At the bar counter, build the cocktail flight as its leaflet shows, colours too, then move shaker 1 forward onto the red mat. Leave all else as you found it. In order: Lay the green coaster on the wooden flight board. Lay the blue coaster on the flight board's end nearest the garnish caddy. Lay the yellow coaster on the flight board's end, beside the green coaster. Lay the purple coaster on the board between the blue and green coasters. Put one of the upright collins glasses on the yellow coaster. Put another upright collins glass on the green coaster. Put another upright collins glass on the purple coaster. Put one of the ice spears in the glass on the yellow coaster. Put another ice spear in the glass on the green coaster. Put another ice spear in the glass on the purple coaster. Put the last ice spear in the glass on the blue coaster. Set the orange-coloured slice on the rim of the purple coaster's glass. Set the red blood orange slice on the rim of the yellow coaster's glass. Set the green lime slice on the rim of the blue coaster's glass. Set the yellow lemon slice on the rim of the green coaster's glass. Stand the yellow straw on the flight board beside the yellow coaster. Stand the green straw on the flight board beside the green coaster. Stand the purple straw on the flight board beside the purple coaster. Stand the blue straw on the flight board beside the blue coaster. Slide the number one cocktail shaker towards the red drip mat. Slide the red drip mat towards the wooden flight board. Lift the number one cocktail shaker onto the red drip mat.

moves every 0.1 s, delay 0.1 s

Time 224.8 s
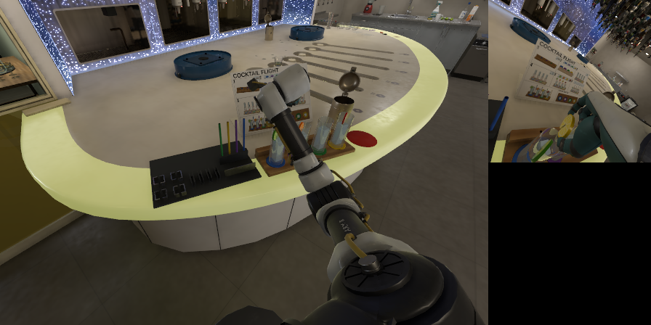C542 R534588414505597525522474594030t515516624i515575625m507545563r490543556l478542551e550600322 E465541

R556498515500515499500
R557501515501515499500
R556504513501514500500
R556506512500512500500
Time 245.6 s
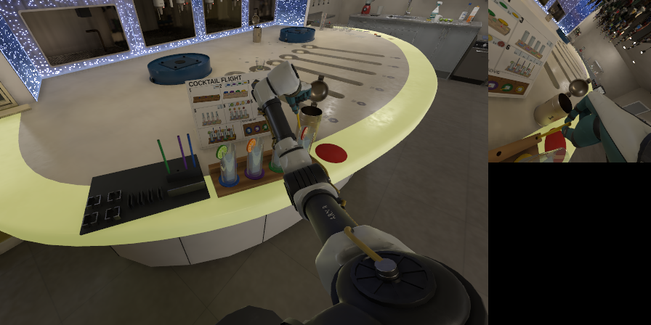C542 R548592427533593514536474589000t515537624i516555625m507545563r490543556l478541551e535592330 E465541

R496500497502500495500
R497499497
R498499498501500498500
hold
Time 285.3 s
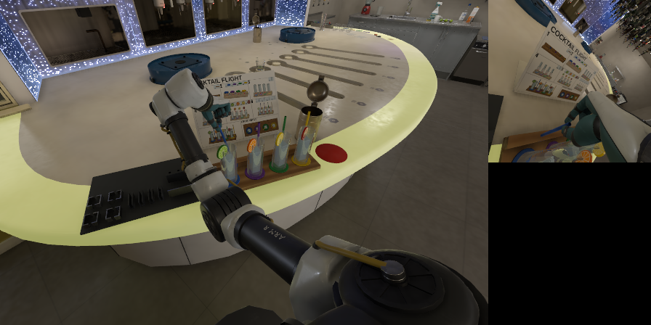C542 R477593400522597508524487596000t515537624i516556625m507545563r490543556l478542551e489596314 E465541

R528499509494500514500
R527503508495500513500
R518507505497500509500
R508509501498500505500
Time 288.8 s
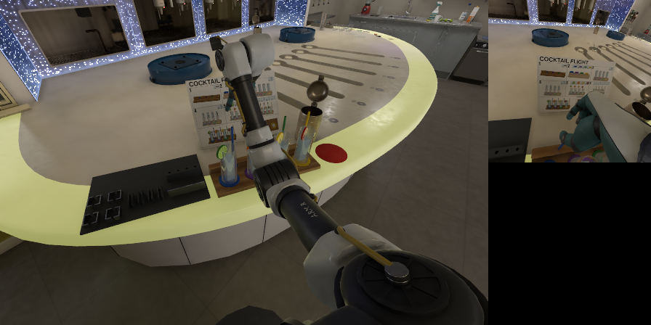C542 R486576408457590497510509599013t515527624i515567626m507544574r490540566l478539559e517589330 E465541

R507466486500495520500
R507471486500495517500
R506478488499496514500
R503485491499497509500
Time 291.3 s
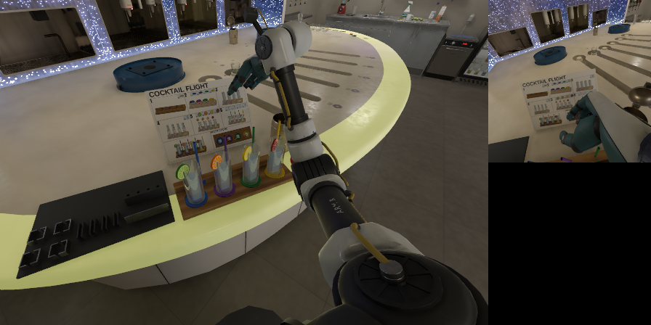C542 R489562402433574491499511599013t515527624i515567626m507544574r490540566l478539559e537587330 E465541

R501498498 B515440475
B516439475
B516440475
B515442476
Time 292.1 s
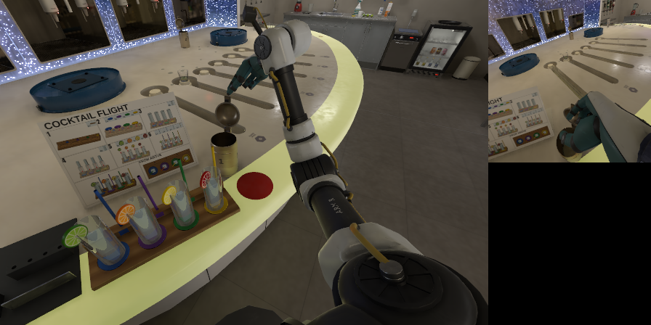C542 R488562401433574491499511599013t515527624i515567626m507544574r490540566l478539559e536587330 E465541

B508471488
B505479492
B503488495
hold
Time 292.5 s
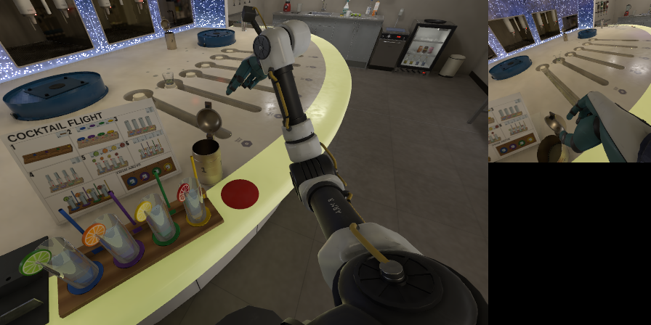C542 R488562401433574491499511599013t515527624i515567626m507544574r490540566l478539559e537587331 E465541

hold
hold
hold
hold
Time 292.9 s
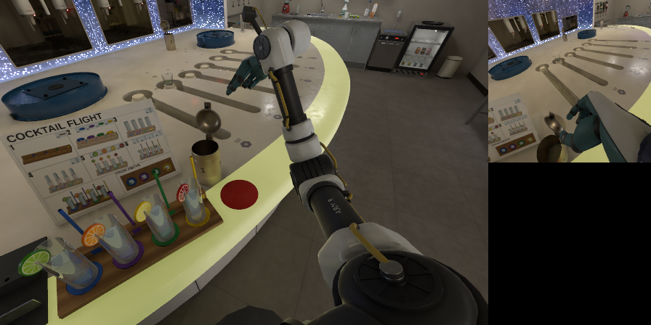C542 R488561402433574491499511599013t515527624i515567626m507544574r490540566l478539559e539587333 E465541

hold
hold
hold
hold
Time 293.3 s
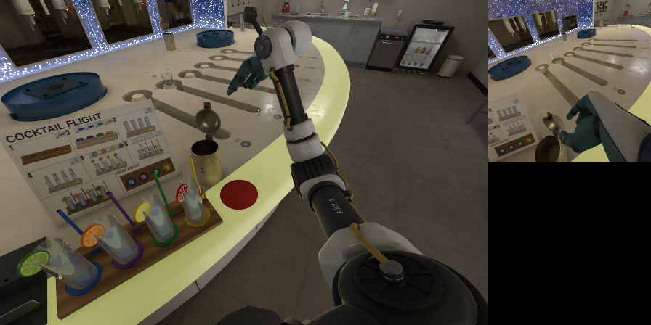C542 R489562402433574491499511599013t515527624i515567626m507544574r490540566l478539559e539587332 E465541

R499498498t500499500i500501500
Rt500488502i499515500m499500507r500500504l501500501
Rt498466500i499538495m497520531r499503520l501498510
Rt499451491i502549488m496558540r495535546l498515537
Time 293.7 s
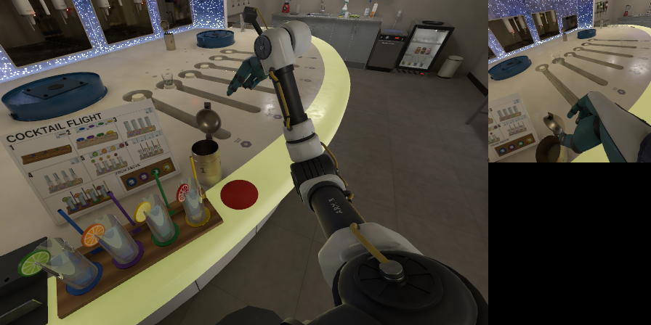C542 R489562402433574491499511599026t515520626i515577626m506544580r490540569l479538560e539587332 E465541

R500498498t499455484i505543483m497581523r494577538l493555542
Rt498470483i506525487m500561502r497577516l488581515
Rt500485488i504512492r502548494l493565489
Rt502494494m501511495r503517493l498533479
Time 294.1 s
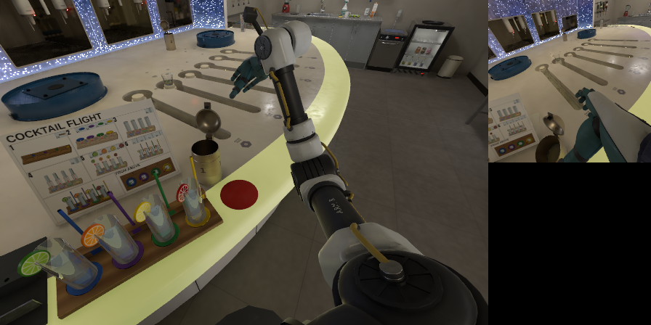C542 R489562402433574491499511599096t513467610i520627609m503623612r485616612l470606600e539587332 E465541

Rr502511494l501512488
R501502500500500501500t501506506i500490509m500492508r500500502l503497503
R504512503500499505500t500511509i500492507m500493506r500498504l502496504
R508525506500498509500t500504503i500497501m500498500r500494505l501496505
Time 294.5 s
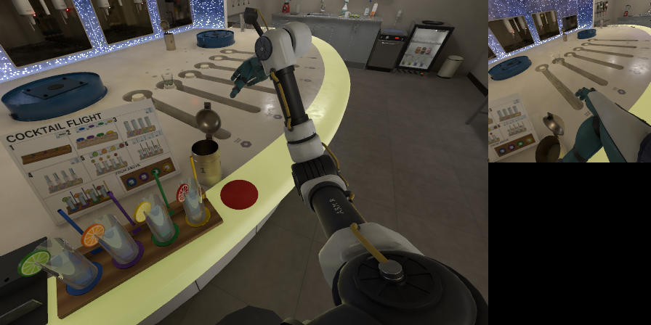C542 R489563403432573491499511599096t515467610i521625612m504625614r487626608l471620589e540587332 E465541

R511537508500496513500t500502501i500495503m500496503r500495504l500497503
R511547509500496517500r500495504
R508553507500495519500t500502501i500496503
R504556504500495520500t500502501i500498501
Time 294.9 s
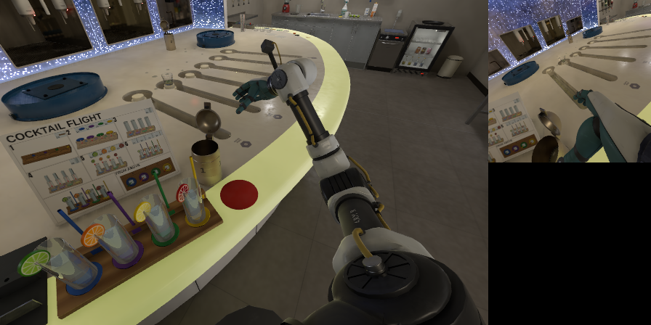C542 R492578406421559487492510599096t515472614i521619616m504620617r488620614l471616593e556592326 E465541

R501556500500495520500t500503502
R499556496500496519500
R498557491500496519500i500501500m500499500
R497556488499496519500t500501500i500498501m500498500
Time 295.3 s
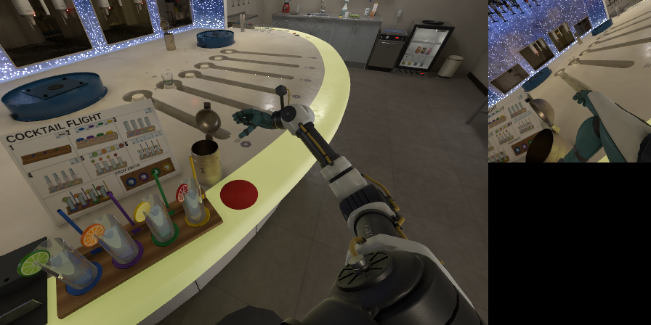C542 R492600406409537481482507598096t515475616i521618616m504619618r488619615l471616594e568597317 E465541

R498552485499496519500i500500501m501500500
R498544485500496517500
R498530488500497514500m500501500
R494517490500498510500
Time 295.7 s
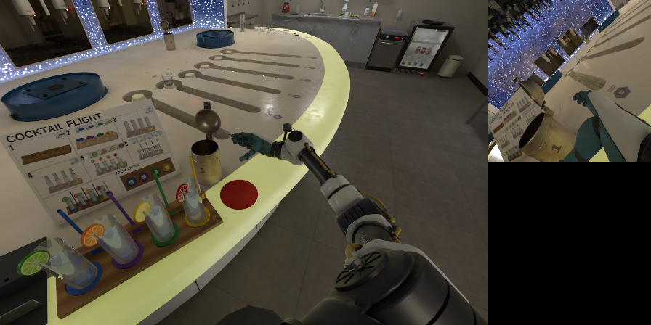C542 R491619401404514475475502597096t515476616i521618617m504618618r488619615l471616594e567604312 E465541

R490505492500498505500
R489501494500499502500
R492498496
R496498498
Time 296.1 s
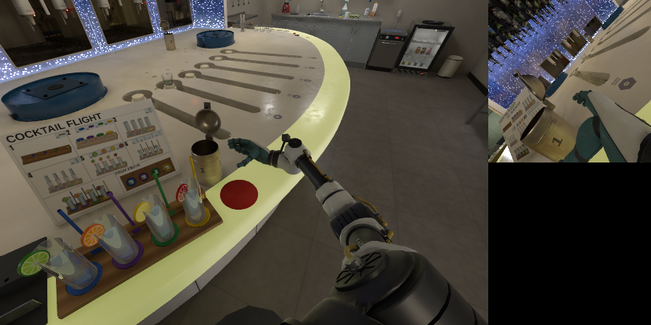C542 R488622399404507474474500596096t515476616i521618617m504619618r488619615l471616594e563607311 E465541

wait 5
R499498498
hold
hold
R488499496
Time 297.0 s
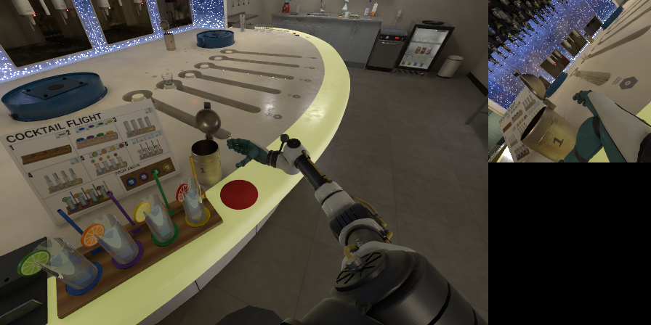C542 R487622399404507474474500596096t515476616i521618617m504619618r488619615l471616594e563607311 E465541

R476500492
R465501489
R461501488
R463500489
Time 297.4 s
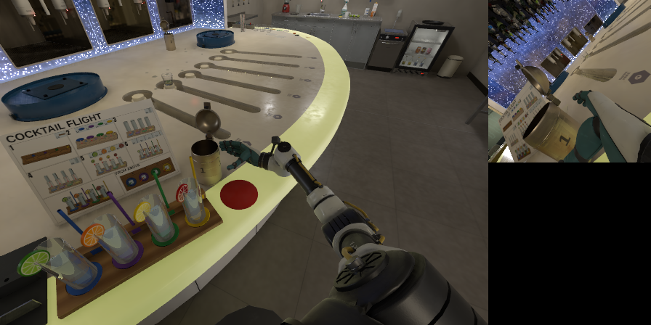C542 R478623396404507474474500596096t515476616i521618617m504619618r488619615l471616594e559611310 E465541

R468500490
R474500491501500499500
R479500492
R487499495
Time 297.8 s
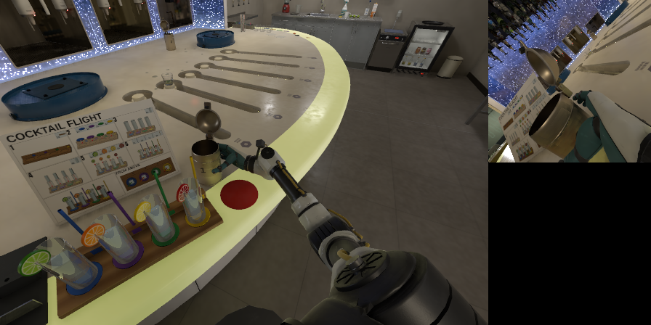C542 R466624393404507474474500596096t515476616i521618617m504619618r488619615l471616594e551616307 E465541

hold
R499498498500500500500
hold
hold
Rt500507505i500485508m500488507r500487507l501489508
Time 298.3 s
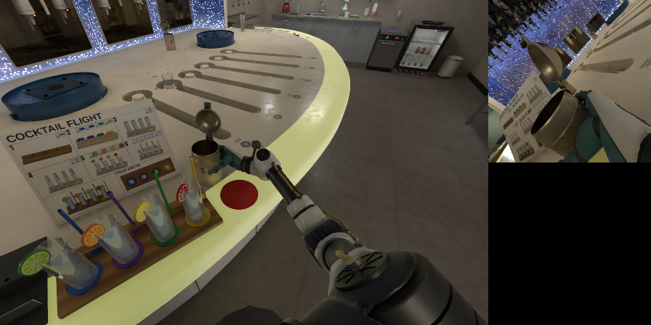C542 R464624392404507474474500596096t515476616i521618617m504619618r488619615l471616594e549617307 E465541

Rt500511507
Ri500484506m500488505r500487505l500490507
Rt500507503i500499500m500490501l500493505
Rt500503501m500496501r500494500l500498501
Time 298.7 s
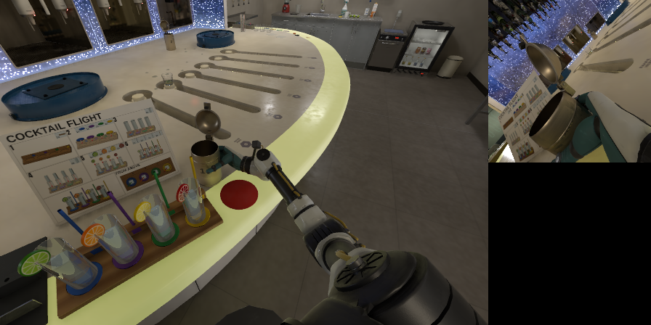C542 R464624392404507474474500596096t514483621i521603625m504605625r488604621l472604602e549617307 E465541

Rt501509503i500493502m500498501r500493500l500495503
Rt501526505i500482504m500495501l500497502
Rt502543504i500474504m500489501r500494501
Rt502549501i499474503m500489500r500492501l500497501
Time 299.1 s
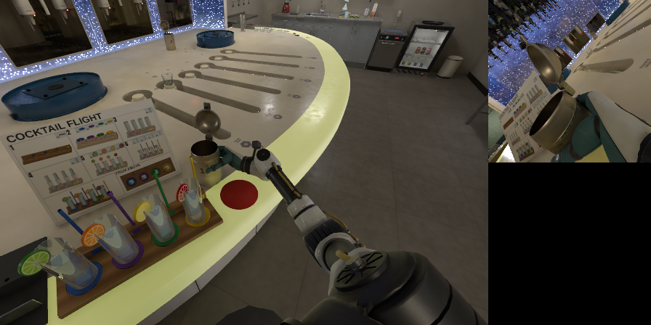C542 R464624392404507474474500596096t515488623i521602625m504600626r488601621l472599605e549617307 E465541

Rt500538503i499479503m500492500
Rt499527503i500483503m500495500r500493501
Rt499521503i500487503m500497500r500494501l500499501
Rt498517503i500489502m500498500r501495501
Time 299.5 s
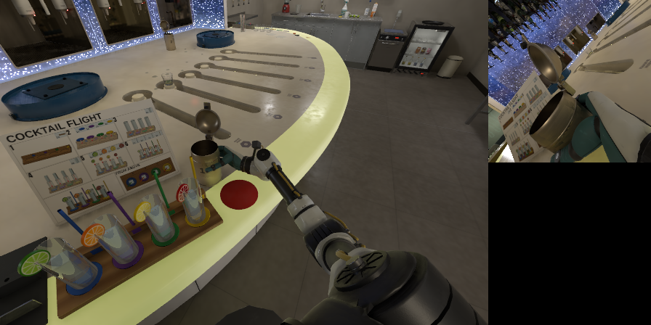C542 R464624392404508474474499596096t515489623i521601625m504600626r487600621l472598606e549617307 E465541

R499497498t498513503i500492502m500499500r501496501
R499493499t499511503i500493502m501500500l501500500
R500489498t500510503i500495502m500501500r500497501l500501499
R503487496500499500500t501510503r500498500
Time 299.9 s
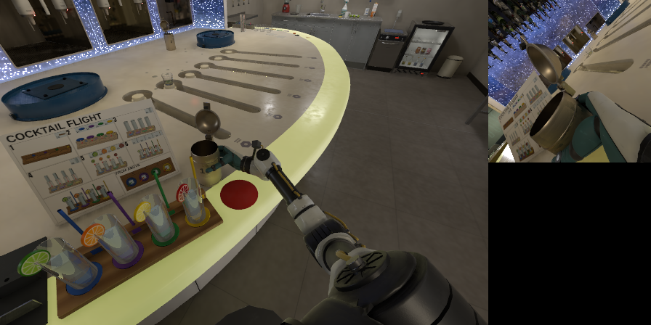C542 R464623392404508474474500596096t513487623i520603625m504601626r488601622l472599605e549617307 E465541

R508488493500498500500t503516503i501489502m500498500l500499501
R515492488500497500500t504530504i500480503m500492500r500496500l499501500
R521494484500496500500t504540502i500477502m500489500r500493501l499500500
R524496482500495500500t504529503i500483503m500491501
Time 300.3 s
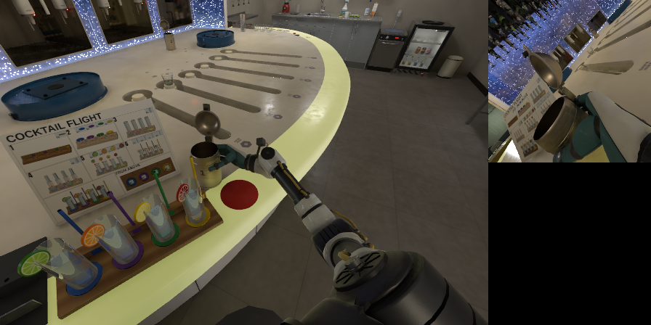C542 R468621389405507471471501596093t512493624i520600625m504600625r487599621l472598606e554616306 E465541

R526496482501494501500t504526504i501482501m500489500l500498501
R526496482501494501500t503521504i501485501m501491500r501496501l500498501
R526497482500495500500t502518503i501487501m500492500
R526497482500495500500t502517503i501489501m500494500r500498500
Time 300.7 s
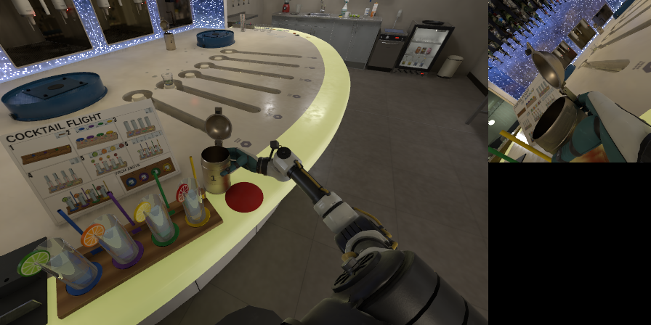C542 R478620382407507464464500593093t514491624i520599625m504599626r487598622l472594607e566612304 E465541

R526498482500495500500t502515503i501490501
R526498482500494500500t501513503i501491501m501495500l500499500
R525497482500494500500t501510502i501492501m501496500
R522497484500495500500t501508502i502494501m500497500
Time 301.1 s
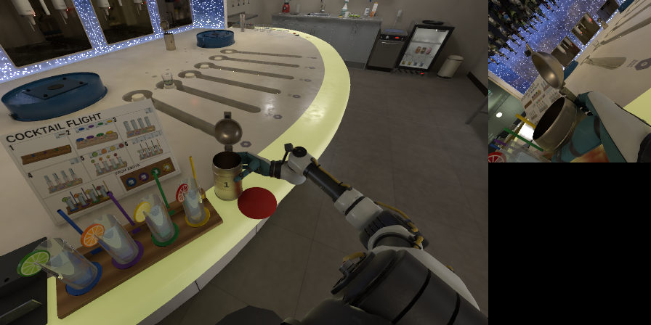C542 R488620376409507458458500591093t514491624i520599625m504599626r487598622l473593608e577604303 E465541

R519497486500496500500t502507502l500501500
R512497491t503505502i501496501m500498500r500499500
R505498495t503504501i501497501m500499500
Rt503506502i500496501m500498500
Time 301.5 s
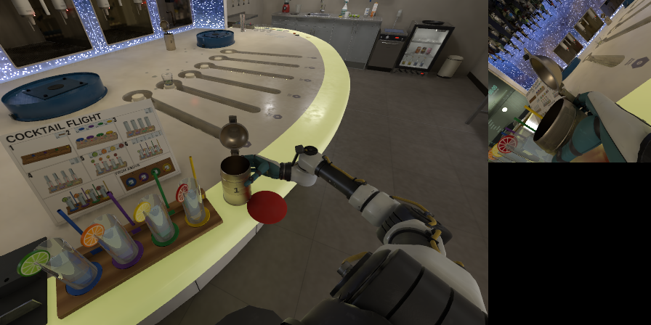C542 R495620371411507454454500589094t514490624i521599625m504599625r487598622l472594607e584598303 E465541

Rt502508502i500495501m500497500
Rt501509502i500494501m500496500
Rt501503501i500497501m500498500r500499500
Rt500498499i501500500m500501500r501500500
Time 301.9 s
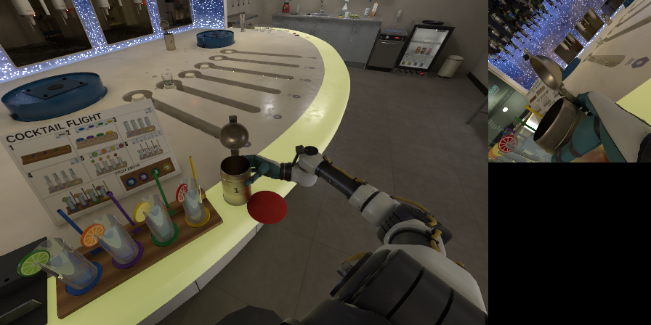C542 R495620371411507454454500589093t515492624i521599625m504599625r487598622l473594608e584598303 E465541

Rt500497499i500502500m500503500r500502500l500502499
Rt500495498i500504500m500505500r500504500l500504498
Rt500491496i500512496m500510497r500513497l499512494
Rt500487493i500518491m500515493r500514495l499521487
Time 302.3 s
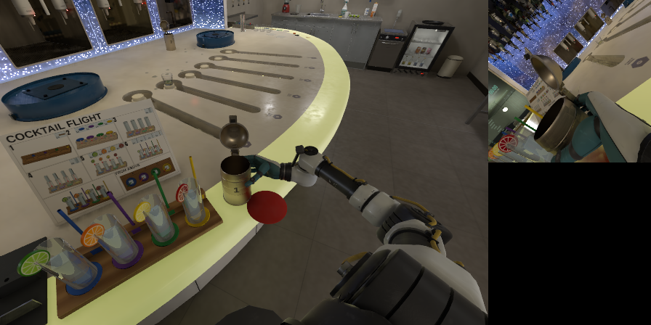C542 R495620371411507454454501589096t515487622i521604624m504604625r487602621l473595607e584598303 E465541

Ri501518489m500513493r500512494
Rt498495496i501514490r500508495
Rt500499499i501505496
Ri500497502l500501499
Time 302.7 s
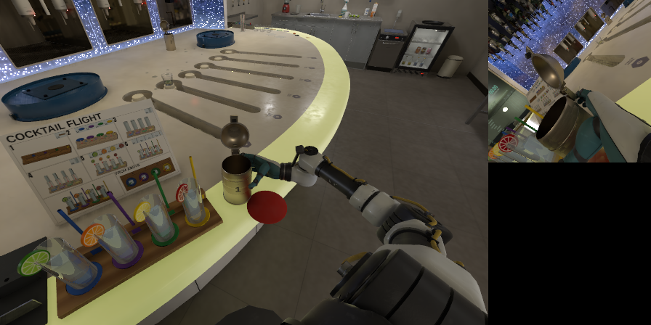C542 R495620371411507454454501589096t514476616i521624612m503618618r487617615l472615594e584598303 E465541

R505499502i500494504r500501500
R515498507i500495504
R524497512
R530496515
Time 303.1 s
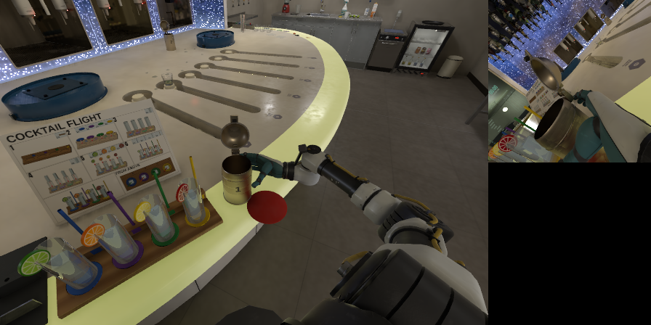C542 R498620373411507454454500589096t515476616i521619616m503619618r487619614l472614595e584597303 E465541

R531496516
R530496515
R525496511502498500500
R517496505506495501500
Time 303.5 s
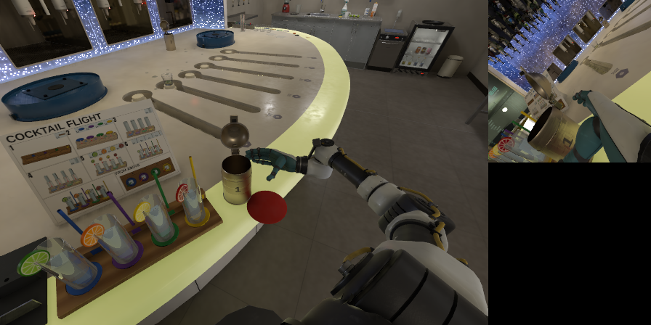C542 R511619379411507454454500589096t515476616i521618617m503619618r487619614l472614595e584593306 E465541

R512497497510492501500
R511497490514489501500
R514497485516487501500
R515497481517487501500
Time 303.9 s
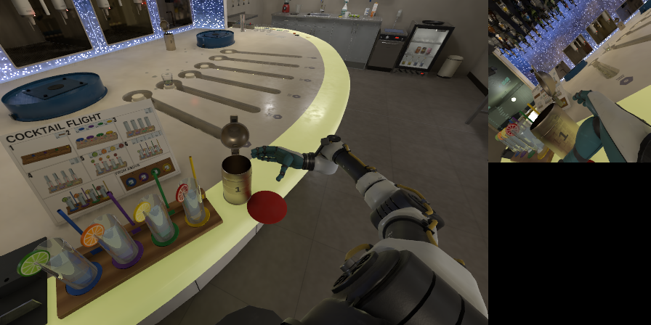C542 R517619378417514446444487582096t515476616i521618617m503619618r487619614l472614595e581593309 E465541

R515498477516487501500
R515499475517487501500
R514500474517486501500
R512500474517486501500
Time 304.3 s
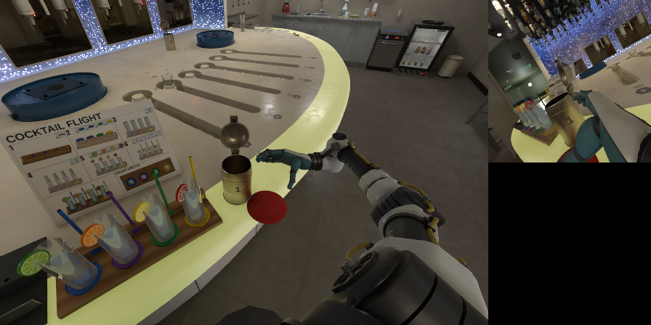C542 R523619369427526437431469566096t515476616i521618617m504619618r487619614l472614595e581592310 E465541

R511501475516486501500
R510501475517486501500
R510502475517487501500
R508503476516487501500
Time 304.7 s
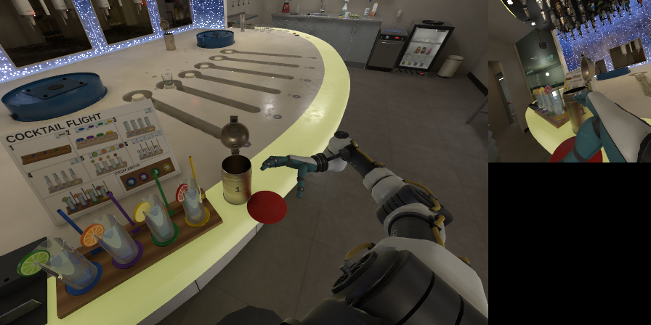C542 R528621359439541432422455543096t515476616i521618617m504619618r487619614l472614595e583590309 E465541

R507504478516487501500
R506504480517486501500
R505505481517486501500
R504505482517486502500
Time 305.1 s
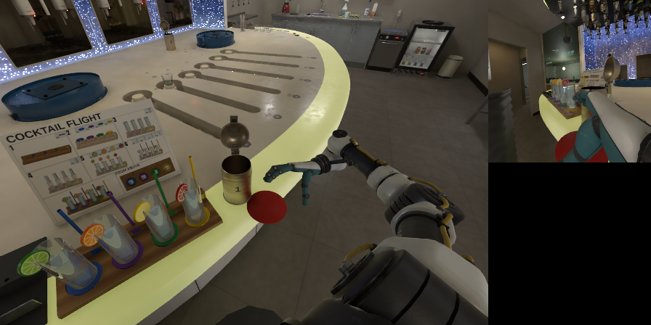C542 R532624351451555433417447517096t515476616i521618617m504619618r487619614l472614595e586588308 E465541

R503505484516487501500
R503505486517487501500
R502505488517487501500
R501505490517487501500
